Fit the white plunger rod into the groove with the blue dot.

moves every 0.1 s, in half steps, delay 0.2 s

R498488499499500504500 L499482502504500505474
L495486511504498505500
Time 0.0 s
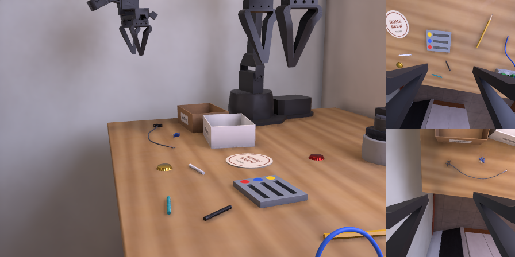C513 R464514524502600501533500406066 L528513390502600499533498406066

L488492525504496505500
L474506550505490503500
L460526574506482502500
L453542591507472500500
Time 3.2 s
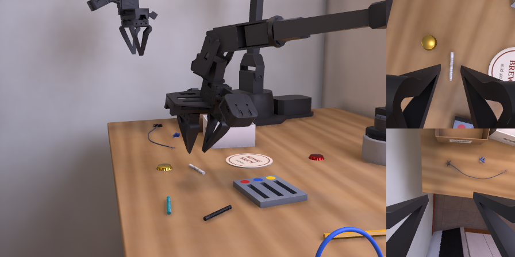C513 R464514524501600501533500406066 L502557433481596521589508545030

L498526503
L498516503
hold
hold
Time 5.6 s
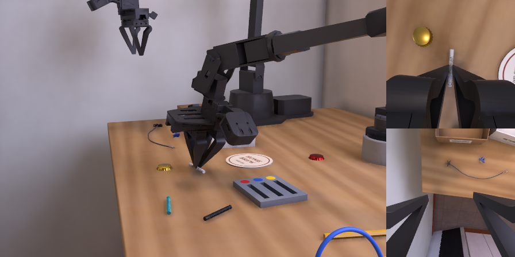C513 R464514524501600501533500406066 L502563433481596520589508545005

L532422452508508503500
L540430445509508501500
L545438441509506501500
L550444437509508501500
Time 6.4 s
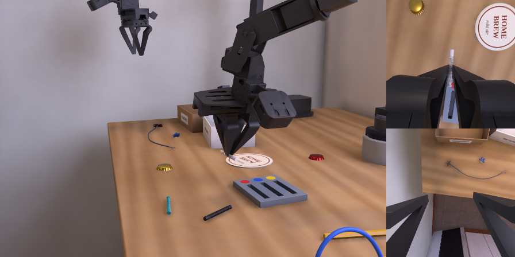C513 R464514524501600501533501406066 L517554417487596524593503537005

L558484433507508500500
L546492446506506502500
L528494466
L512490482
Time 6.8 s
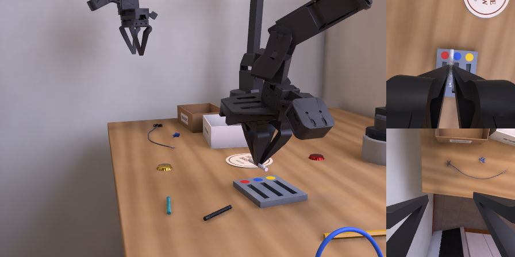C513 R464514524501600501533501406066 L527554405491596526595500532005

hold
hold
hold
hold
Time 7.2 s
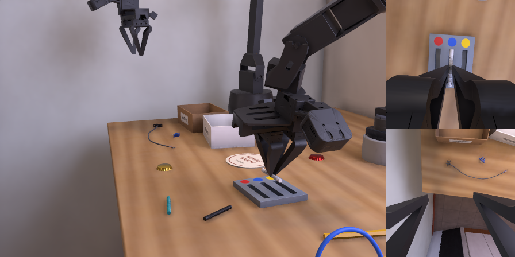C513 R464514524501600501533501406066 L531557402492596526595499531005

L493490500504500505500
L494506501502500501500
L496514499
L497520501
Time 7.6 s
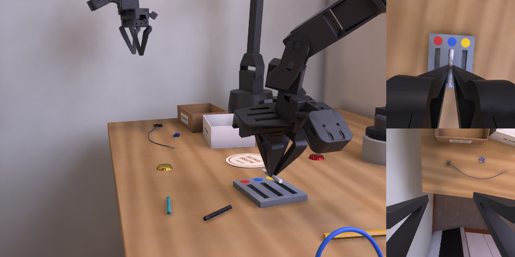C513 R464514524501600501533501406066 L531557402492596526595499531005

L497516501
L496510502
hold
hold
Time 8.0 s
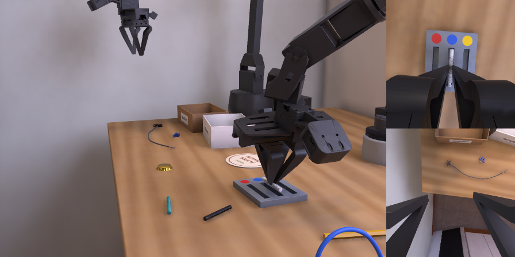C513 R464514524501600501533501406066 L531561402493596526595499531005

hold
L497494501
L497494501501502503510
L497494501501502503508
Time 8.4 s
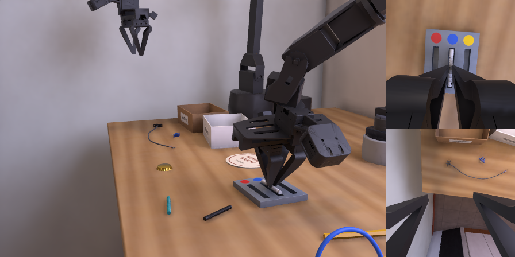C513 R464514524501600501533501406066 L531562402493596526595499531005

hold
hold
L496490502
L491468506504500505500
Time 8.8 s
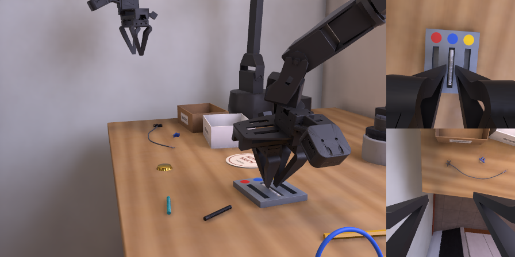C513 R464514524501600501533501406066 L531562402492596526595499531013

L487444508504498508540
L486414510506498509540
L484384509508498510540
L486370510506498509540
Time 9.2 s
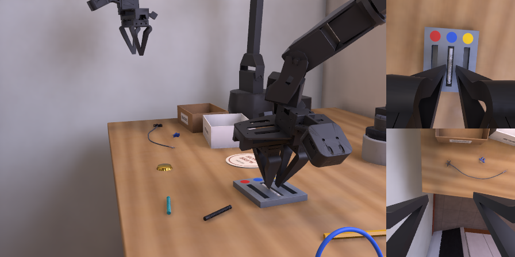C513 R464514524501600501533501406066 L531562402493596525595498531015

L488370507506498509533
L489386505
L489406505
L489430505
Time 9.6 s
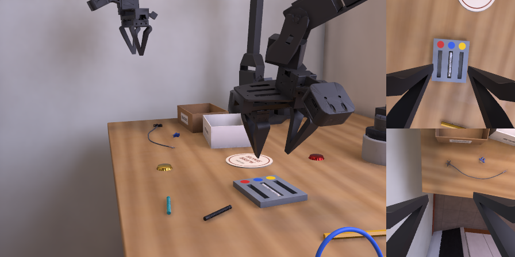C513 R464514524501600501533501406066 L531547402492596526595499532055

hold
hold
hold
hold
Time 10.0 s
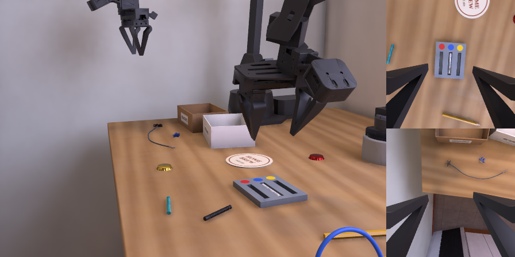C513 R464514524501600501533501406066 L531542402492596526595499531066

hold
hold
hold
hold
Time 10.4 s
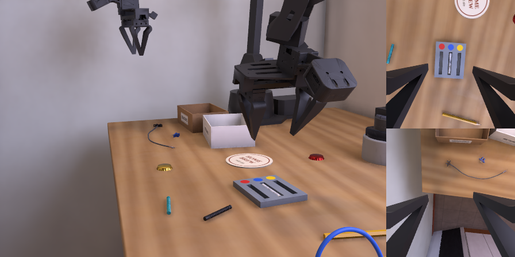C513 R464514524501600501533501406066 L531542402492596526595499531066

hold
hold
hold
hold
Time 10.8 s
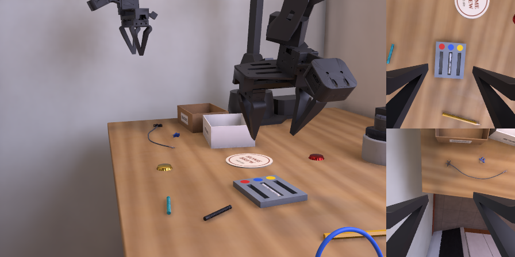C513 R464514524501600501533501406066 L531542402492596526595499531066

hold
hold
hold
hold
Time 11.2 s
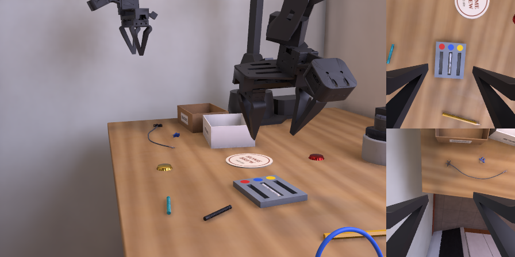C513 R464514524501600501533501406066 L531542402492596526595499531066

done
